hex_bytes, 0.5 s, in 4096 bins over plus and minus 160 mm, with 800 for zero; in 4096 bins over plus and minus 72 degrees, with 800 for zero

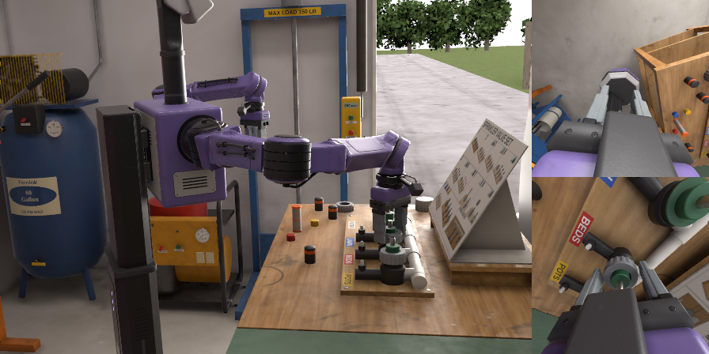R 283 480 1363, -1 100 0, 77 1 63, 67. L -49 367 2012, 0 100 0, 79 0 -62, 41. Base. Camera 553, -1 23 97, 100 4 0

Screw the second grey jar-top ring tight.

8038027FC7F47FC1D84A28008008008008008008F2800800800
